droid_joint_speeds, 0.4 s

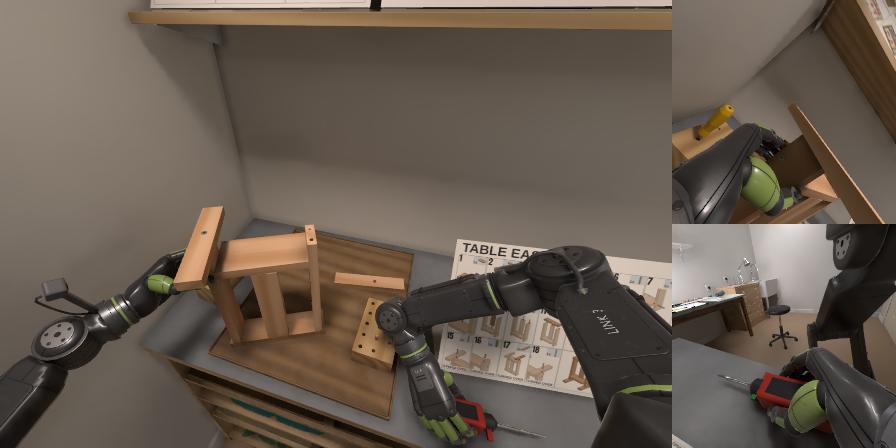R joints 73 40 -119 95 109 -99 -91, 235 -301 29, -32 -61 -72, -93 36 11, 36, tips 16 21 124, 21 72 126, 4 71 125, -13 70 121, -28 69 109. L joints 21 46 -26 99 128 -29 14, 514 139 252, -1 -100 0, -100 1 -1, 53, tips 16 -14 124, 21 -82 125, 4 -82 125, -12 -82 122, -27 -77 109. Torso joints 456. Base. Head -13 38. Camera 108 -19 638, 77 -17 -61, -22 -98 0

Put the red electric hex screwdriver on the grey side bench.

[0.00, 0.00, 0.00, 0.00, 0.00, 0.00, -0.01, 0.78, 0.000, 0.000, 0.000, 0.000, -0.003, -0.002, 0.000, 0.000, 0.000, 0.000, 0.000, 0.000, 0.000, 0.000, 0.000, 0.00, 0.00, 0.00, 0.00, 0.00, 0.00, 0.00, 0.60, 0.000, 0.000, 0.000, 0.000, 0.000, 0.000, 0.000, 0.000, 0.000, 0.000, 0.000, 0.000, 0.000, 0.000, 0.000, 0.000, 0.000, 0.000, 0.000, 0.00, 0.00]
